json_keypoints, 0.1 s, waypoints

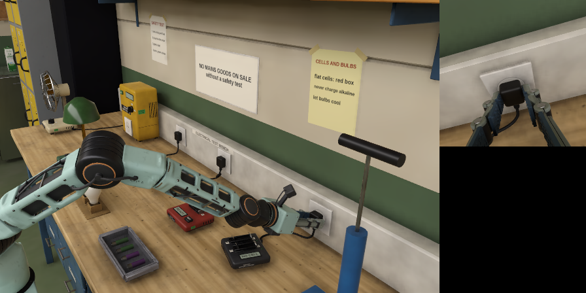R 801 -286 89, 91 0 -41, 0 -100 0, 35. Camera 51 -917 697, 52 77 -37, 83 -56 0
{"arm": {"points": [691.8, -285.4, 138.9, 801.2, -258.1, 89.5, 801.1, -312.9, 89.4]}}

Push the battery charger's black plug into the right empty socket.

{"arm": {"points": [688.8, -285.3, 138.4, 798.7, -263.6, 89.6, 798.1, -309.2, 89.4]}}
